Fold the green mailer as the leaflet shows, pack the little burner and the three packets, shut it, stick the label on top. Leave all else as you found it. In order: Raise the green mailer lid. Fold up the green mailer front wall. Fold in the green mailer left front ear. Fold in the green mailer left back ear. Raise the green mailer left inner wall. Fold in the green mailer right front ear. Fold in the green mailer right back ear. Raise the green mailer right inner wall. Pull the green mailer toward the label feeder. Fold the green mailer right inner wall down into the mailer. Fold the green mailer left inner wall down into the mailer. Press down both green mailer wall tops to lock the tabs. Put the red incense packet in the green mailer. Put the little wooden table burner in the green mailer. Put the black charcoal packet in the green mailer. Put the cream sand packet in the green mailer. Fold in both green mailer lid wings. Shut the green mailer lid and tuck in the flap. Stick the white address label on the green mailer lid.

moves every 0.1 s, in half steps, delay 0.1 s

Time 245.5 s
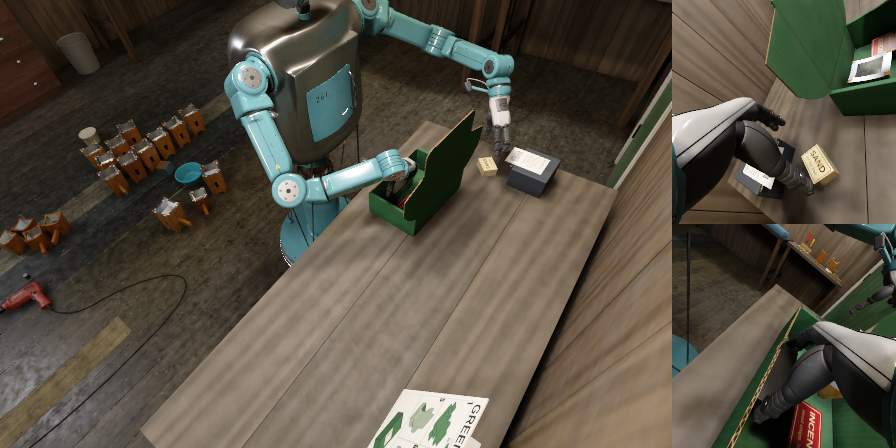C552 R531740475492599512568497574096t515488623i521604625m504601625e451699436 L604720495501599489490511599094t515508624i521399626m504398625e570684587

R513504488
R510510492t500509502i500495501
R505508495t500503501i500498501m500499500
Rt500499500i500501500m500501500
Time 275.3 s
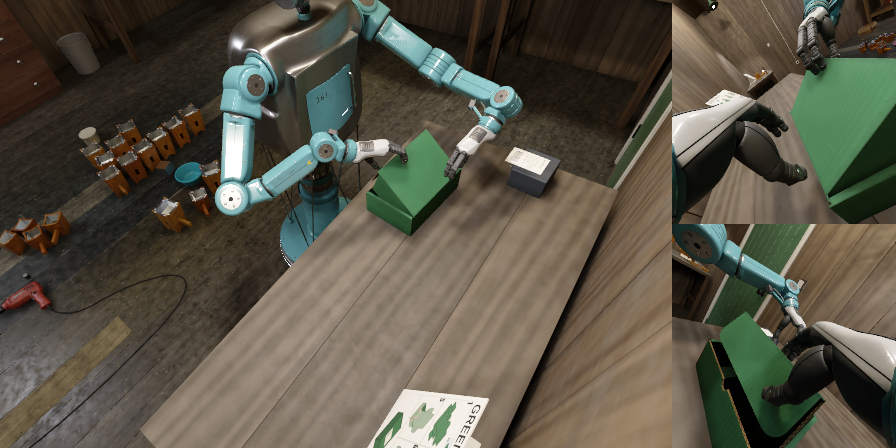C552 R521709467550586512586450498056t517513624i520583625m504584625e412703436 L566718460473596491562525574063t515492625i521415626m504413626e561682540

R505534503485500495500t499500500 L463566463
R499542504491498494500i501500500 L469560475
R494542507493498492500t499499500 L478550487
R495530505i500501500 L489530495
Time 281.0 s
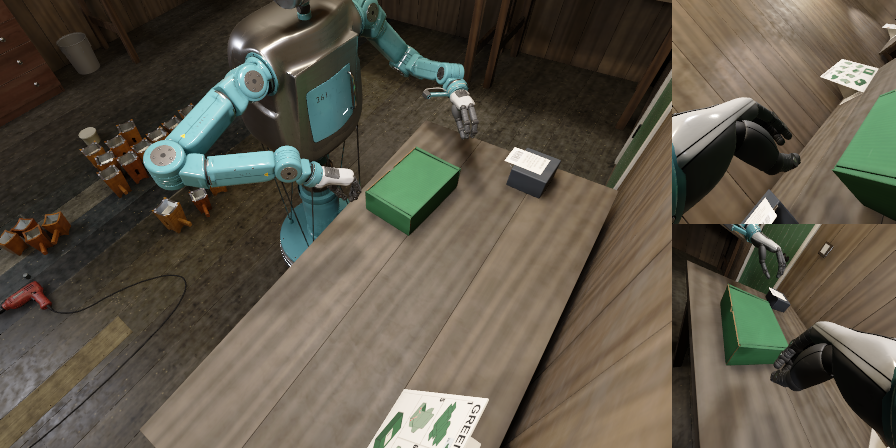C552 R487711437517598509598483505000t515539625i521556625m504553625e385657423 L580705491514571431482571568022t515471624i521434624m504433625e542709603

R483512492501510506500t500504500i500495500 L539510529479482502500i500498501m500500501
R487508493501508504500t500504499i500498499m500498499 L540510523484488500500m500499501
R489508494499506504500t500508497i500496498m500497499 L539508517485492501500e533460536
R491508496500506502500t500507497m500498499 L534504512485494501500e572422545
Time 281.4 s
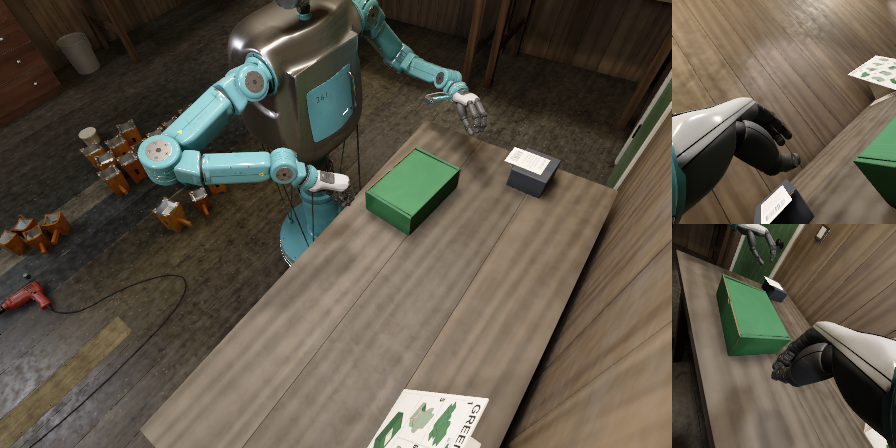C552 R484713436514599508599486498000t515543624i521553625m504550625e383654424 L589707496521561423475579556026t515473624i521432625m504433626e542705610

R489508495502508502500t500504499i500497499 L547508519483492502500e597386542
R485510493501508504500 L565512531479488502500e581398524
R483512492501510506500 L583516541475484503500e545444502
R479514491501512506500 L582514538471488502500e520488484
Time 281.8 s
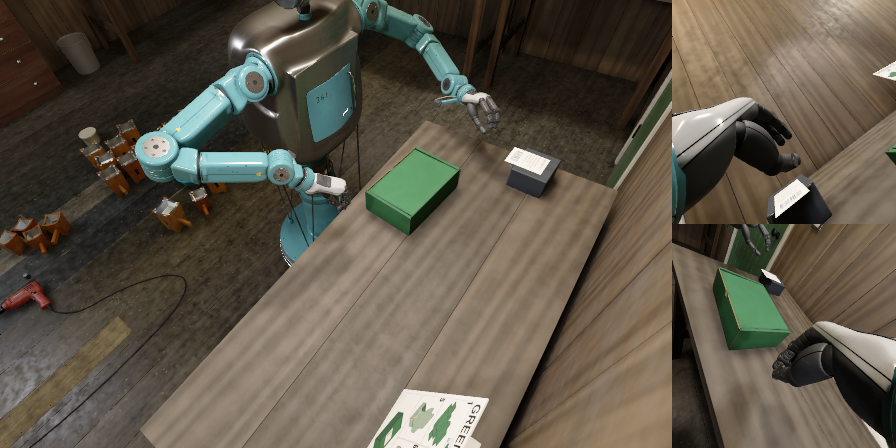C552 R481715434512599508599489492000t515543624i521553625m504550625e382652424 L602708501527549417469586541026t515474624i521432625m504433626e557687615

R478516489501512506500 L584514537471488502500e511508476
R485510493501508504500 L556510523479490502500e507512479
L521504507e500508490
R500500500
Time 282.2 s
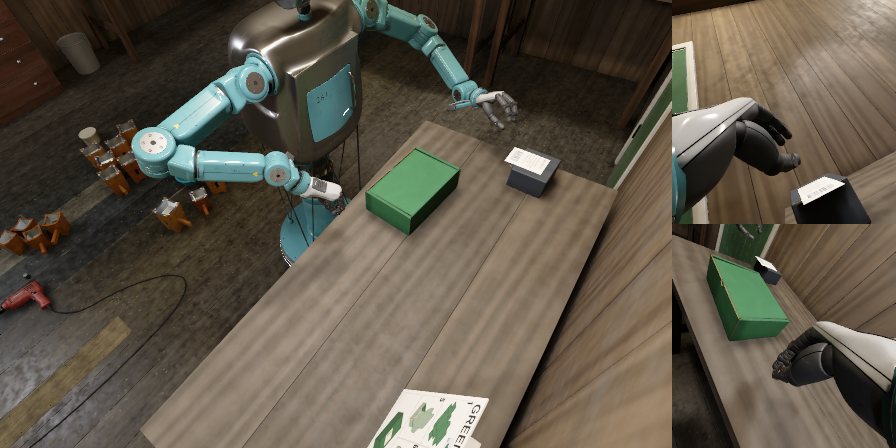C552 R478717433509599508599492486000t515543624i521553625m504550625e381650425 L614710506532537413467591526026t515474624i521432625m504433626e559688611

hold
L500504500
L503526497
L504552491500502500500
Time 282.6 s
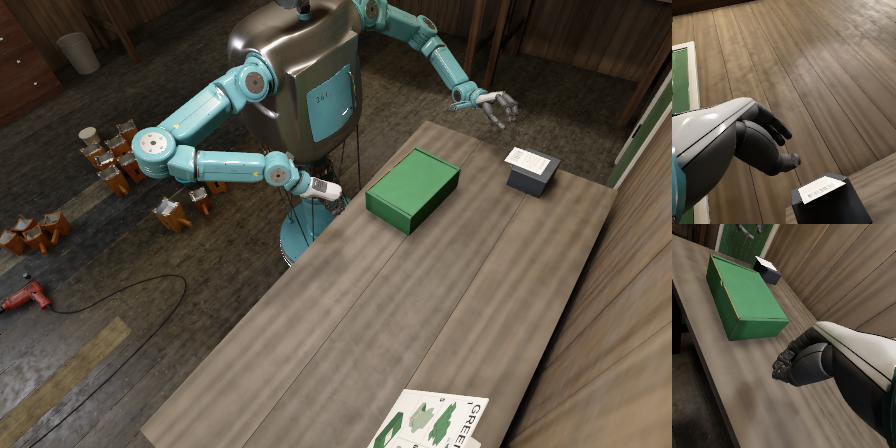C552 R478717433509599508599492486000t515543624i521553625m504550625e381650425 L614712506532537413467591526026t515474624i521432625m504433626e559689610

L507564487
L507564485500502500500
L511560476
L516550463
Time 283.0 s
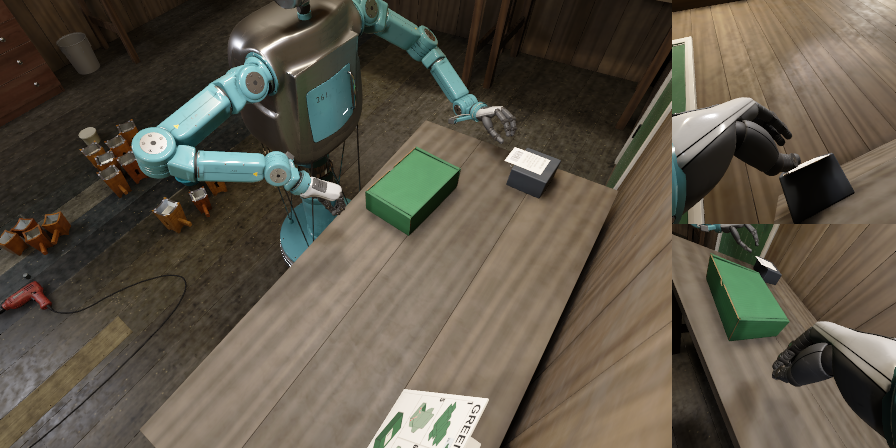C552 R478717433509599508599492486000t515543624i521553625m504550625e381650425 L616726503530537412467591526026t515474624i521432625m504433626e559696600

L519534453
L519520451
L515510460
L509504475
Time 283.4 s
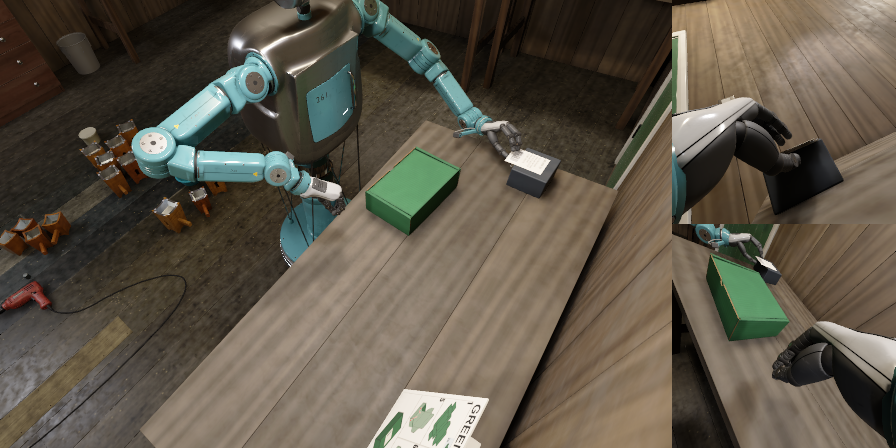C552 R478717433509599508599492486000t515543624i521553625m504550625e381650425 L619731494530536412467591526026t515474624i521432625m504433626e559699589

L505502489
hold
L502500500500502500500
Lt500498500i500502500m500503500
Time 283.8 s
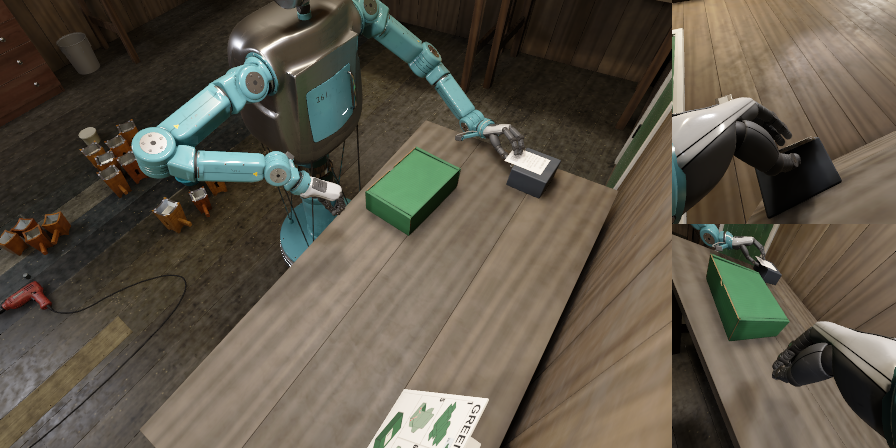C552 R478717433509599508599492486000t515543624i521553625m504550625e381650425 L620731492530537412467591527026t515474624i521432625m504433626e560699585

L500500500500500500500t500495500i500505500m500506500
Li500505500
Lt500496500i500505500m500506500
Lt500496500i500505500m500506500
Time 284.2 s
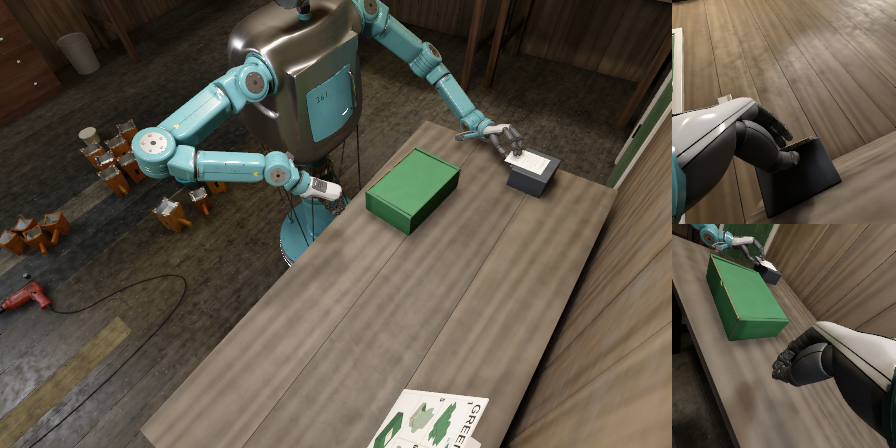C552 R478717433509599508599492486000t515543624i521553625m504550625e381650425 L620731492530537412467591527017t515469624i521437625m504438626e560699585

Lt500496500i500505500m500506500
Lt500496500i500506500m500503500
L500500500t500496500i500506500m500500499
Lt500496500i500506500
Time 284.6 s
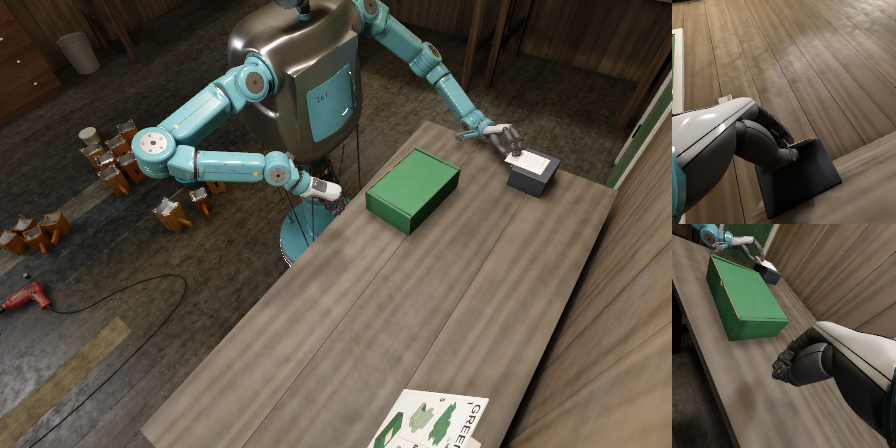C552 R478717433509599508599492486000t515543624i521553625m504550625e381650425 L620731492530537412467591527006t515465624i521444626m504442626e560699585

Lt500496500i500506500
Lt500496500i500503500
Lt500496500i500501499
Lt500499500i500505499
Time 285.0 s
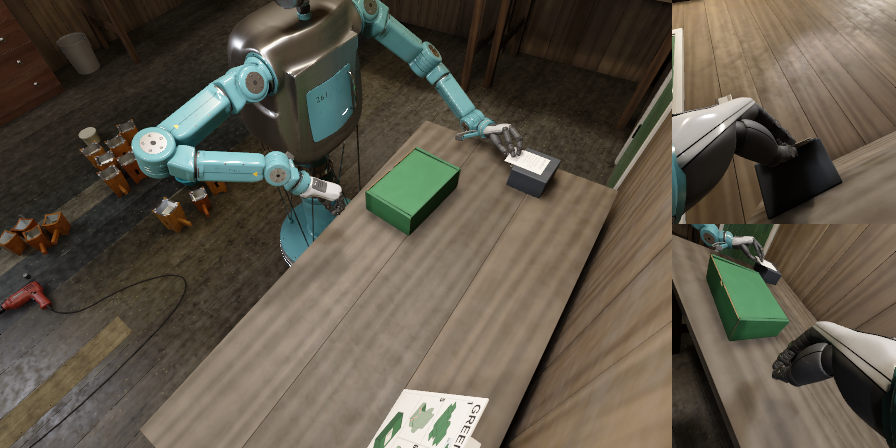C552 R478717433509599508599492486000t515543624i521553625m504550625e381650425 L620731492530537412467591526002t515461625i521447626m504442625e560699585

Lt500494497i499507497m500502499
Lt501489495i499510496m500504498
Lt501487495i499512495m500504498
Li499511496
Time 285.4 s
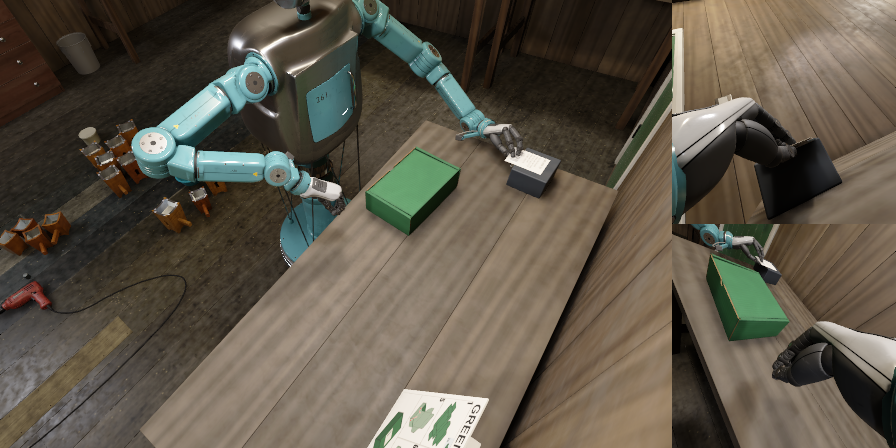C552 R478717433509599508599492486000t515543624i521553625m504550625e381650425 L620731491530536412467591526000t515461624i521448626m504443625e560699585

Lm500503499
Lt501489496i498511496
hold
hold
L502484498
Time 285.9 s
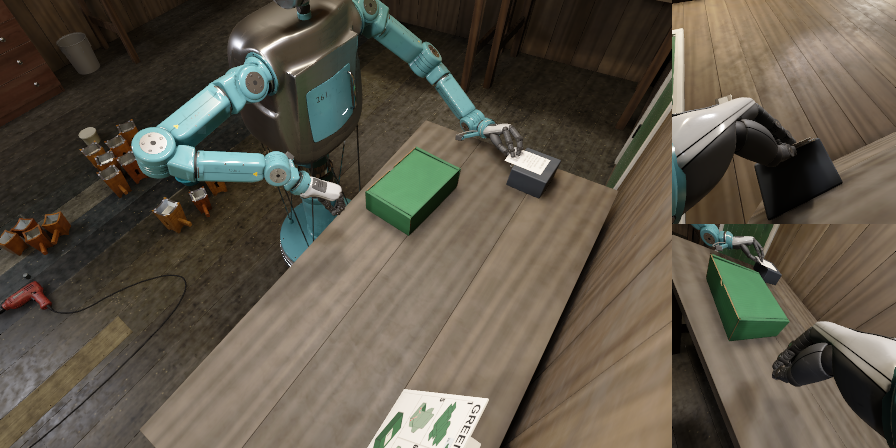C552 R478717433509599508599492486000t515543624i521553625m504550625e381650425 L620731491530536412467591526000t515460624i522448626m504443625e560699585

L505464497
L507452495
L508452493t501492498i499508497
L508454493t501494498i499507497
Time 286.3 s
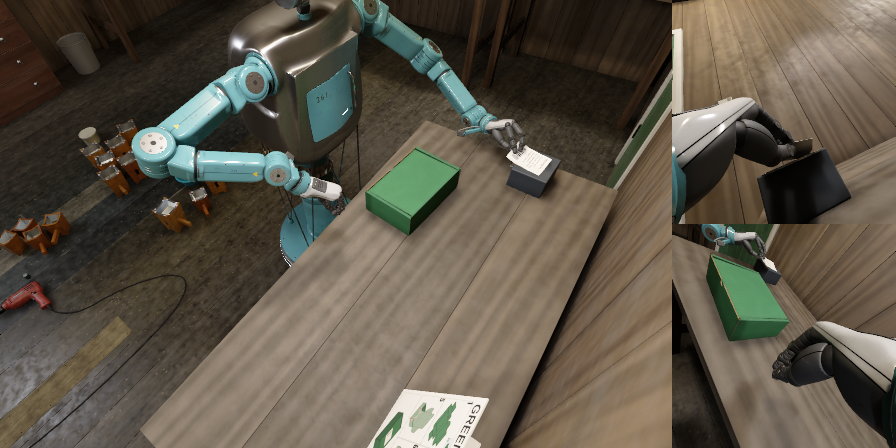C552 R478717433509599508599492486000t515543624i521553625m504550625e381650425 L621723491530537412467591527000t515459623i522450626m504444624e562696589

L507454495
L502454498
L498452502
L495454503e507482524
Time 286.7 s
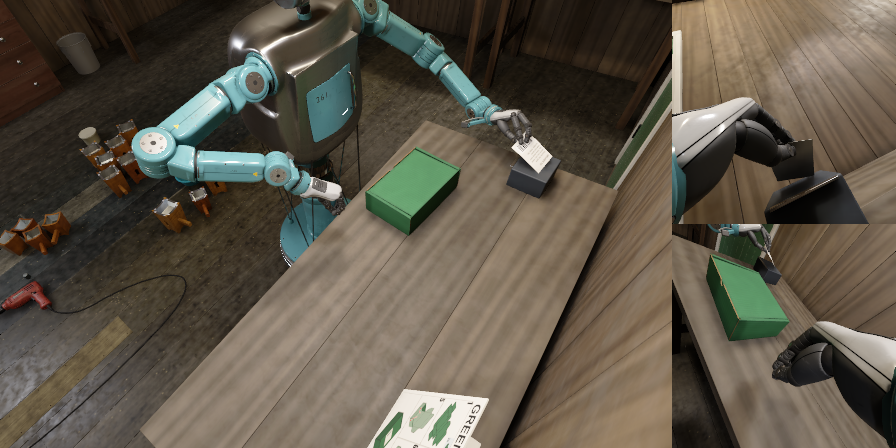C552 R478717433509599508599492486000t515543624i521553625m504550625e381650425 L622714490530537412467591527000t515459623i521450626m504444624e563693593

L495456503
L498474502
L498492502
hold
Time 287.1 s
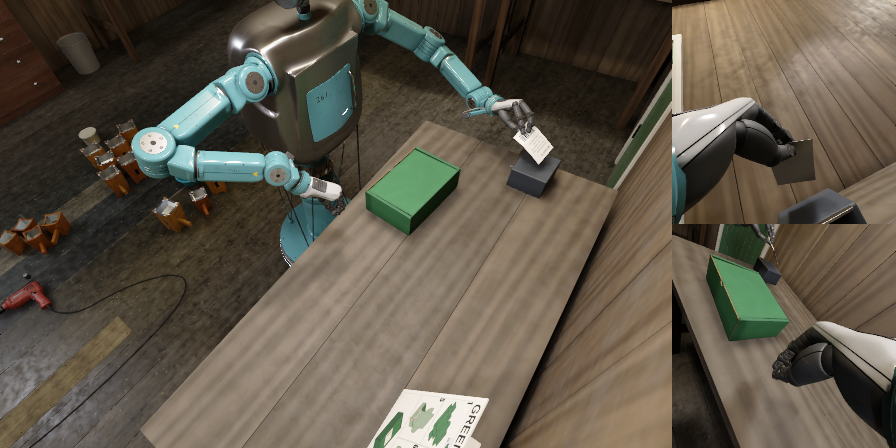C552 R478717433509599508599492486000t515543624i521553625m504550625e381650425 L621706491530537412467591527000t515459623i521449626m504444624e564691596

L500500500
hold
hold
R533496517499494496500 L478498507500502500500
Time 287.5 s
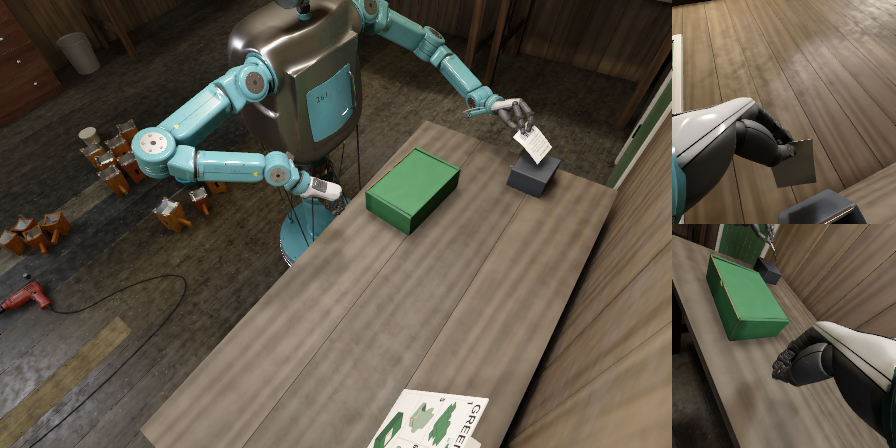C552 R478717433509599508599492486000t515543624i521553625m504550625e381650425 L621706491530537412467591527000t515459623i521449626m504444624e564691597

R566490535497488493500 L454498514
R581488542498486491500 L445500517500504500500
R581488542500486492500 L445498517
R579488542500486492500 L445498517500504500500
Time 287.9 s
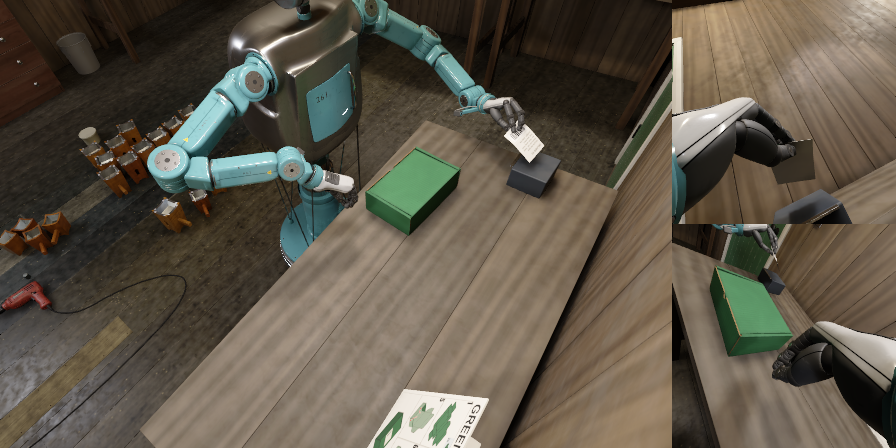C552 R491715440513599508599487494000t515543624i521553625m504550625e392668421 L612706493528537411468591527000t515459623i521449626m504444624e559693604

R573488541497488493500e576562488 L448498515500504500500
R546494524497492495500 L467498509
R517498508
hold
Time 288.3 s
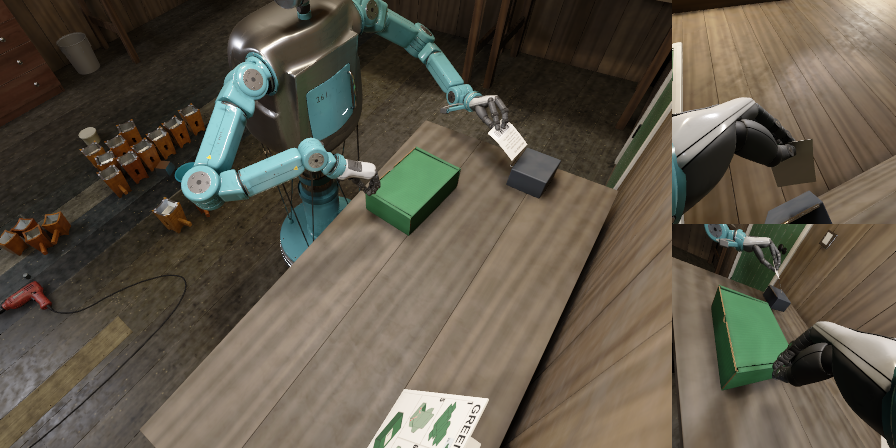C552 R504714447516598508599483502000t515543624i521553625m504550625e403676420 L603706496527537411468591528000t515459623i521449626m504444624e556693609

R500500500 L500500500t502494498m500503498
B500499500
B500493501
R498500500 B501481503
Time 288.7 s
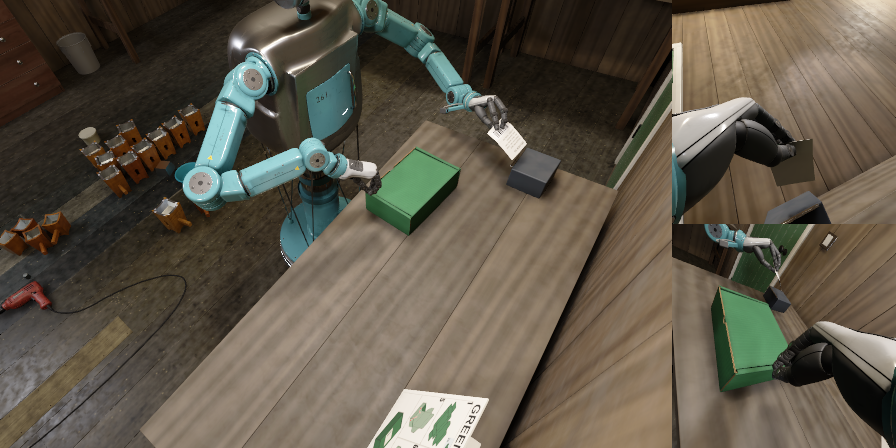C552 R504714447517598508599483502000t515543624i521553625m504550625e403676420 L603706496527537411468591528000t515459623i521449626m504445624e556693608

B502467506
B503455508
B503447509
B503442510
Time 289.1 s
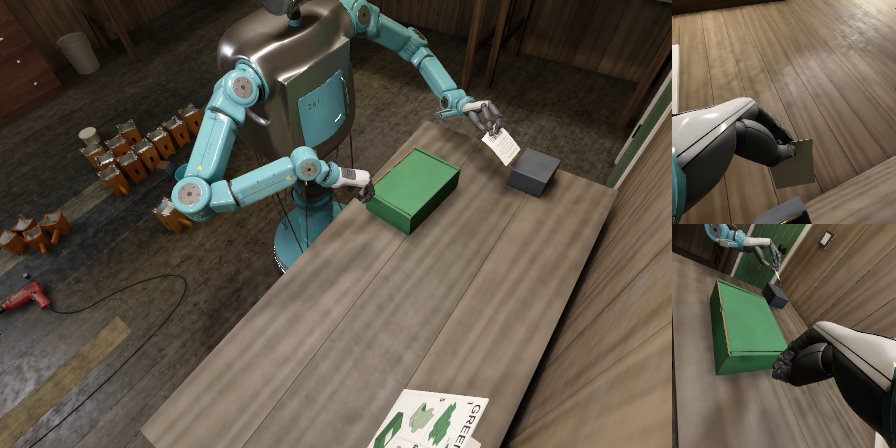C552 R496714435516598508599483504000t515543624i521553625m504550625e394676403 L594706486528537411468591527000t515459623i521449626m504445623e543693595

B504440510
B504442510
B503447510
R502500502 B502454509
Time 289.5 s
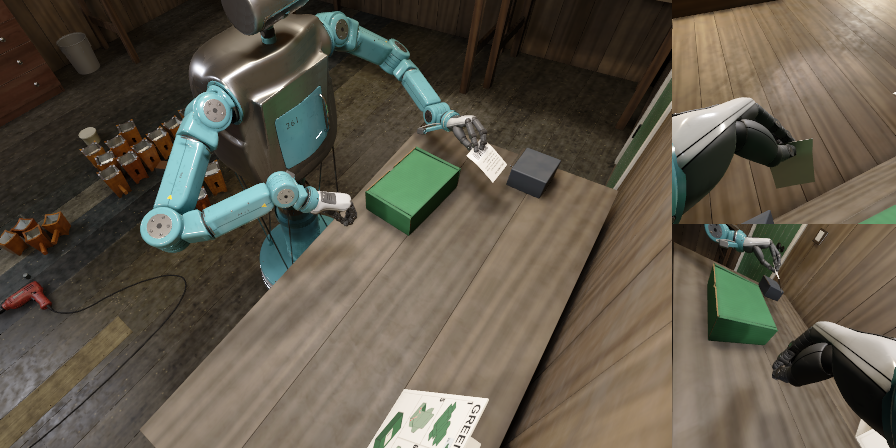C552 R484714417516598509598483507000t515543624i521553625m504550625e385676386 L582705471531537412467591526000t515459623i521449626m504445623e530693582

B502464506
B502476504
B501489502
hold
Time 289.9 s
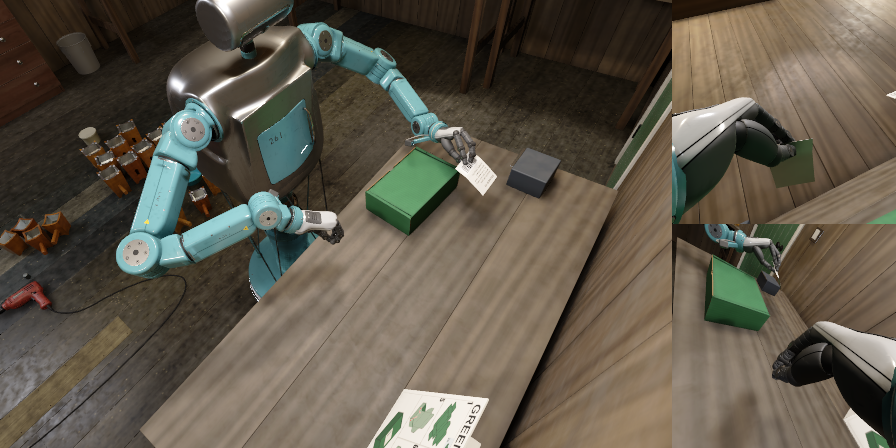C552 R477714404516598510598483509000t515543624i521553625m504550625e378676370 L572705460533537413466591526000t515459623i521449626m504445623e518693569

hold
hold
hold
hold
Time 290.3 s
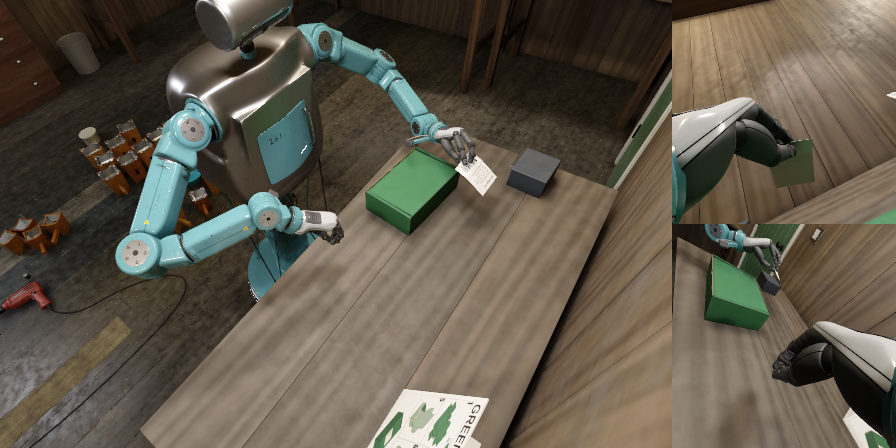C552 R477714405516598509598483509000t515543624i521553625m504550625e378676371 L573706460533537413466591526000t515459623i521449626m504445623e518693570

hold
R538494525499494496500 L474496507500502500500
R574490547499486494500 L446494513502504500500
R590486557500484492500 L435494518502504500500
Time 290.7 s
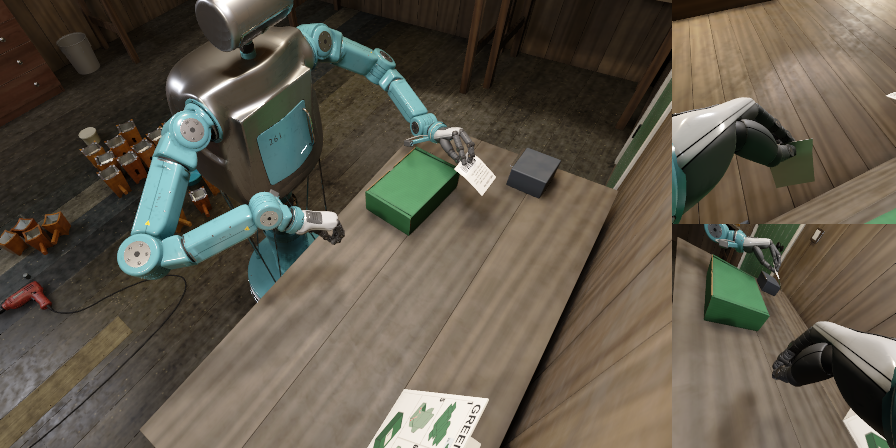C552 R480713406517598509598482510000t515543624i521553625m504550625e381679371 L571705461532537413467591526000t515459623i521449626m504445623e517693571

R590484557498484491500 L435494516502504500500
R590486559498484491500 L433496516500506500500
R590486559498484489500 L433498514
R590486557500484490500 L435498514498504500500
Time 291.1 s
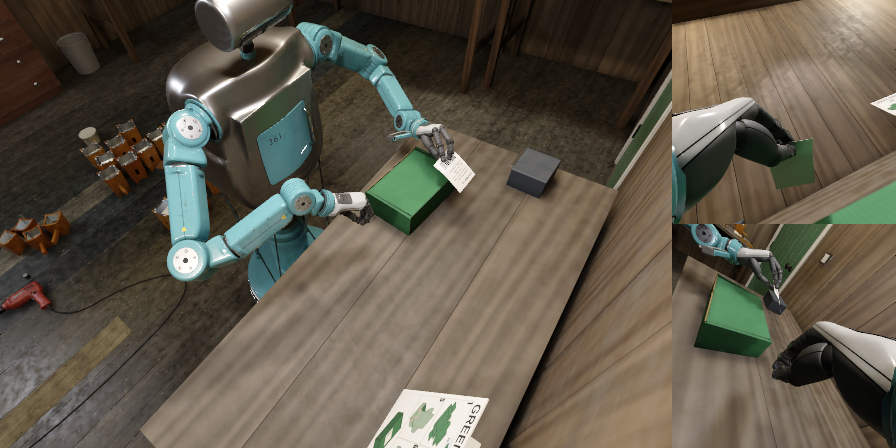C552 R501710420522597511594476524000t515543624i521553625m504550625e409689376 L555704465529538412467590528000t515459623i521449626m504445623e509693580

R588486556500484490500 L433500514498506500500
R588486556498484489500 L433500516e484486525
R588486556498484491500 L435500516498504500500e484484525
R588486556500484492500 L435500516500506500500e483486523
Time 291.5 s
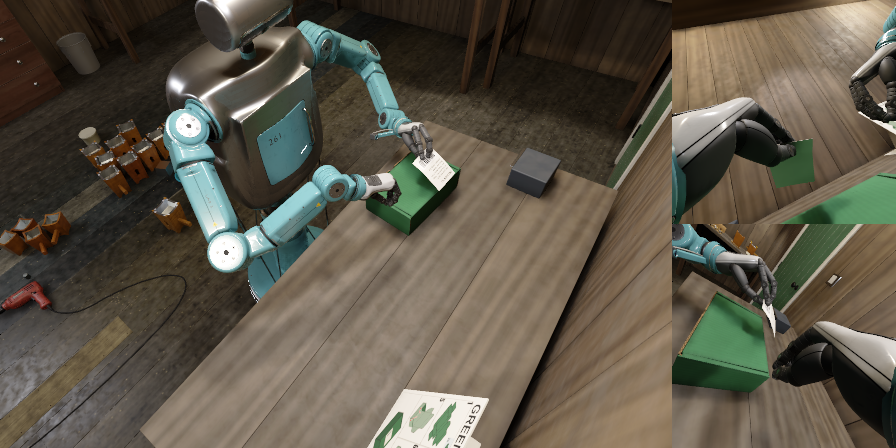C552 R521707433527595514589470535000t515543624i521553625m504550625e429689384 L540704468527537411468591528000t515459623i521449626m504445623e505691585

R583488553500484490500 L439500515500506502500e483488521
R552492532 L463498508
R518496510 L487498501
R500500498500500498500
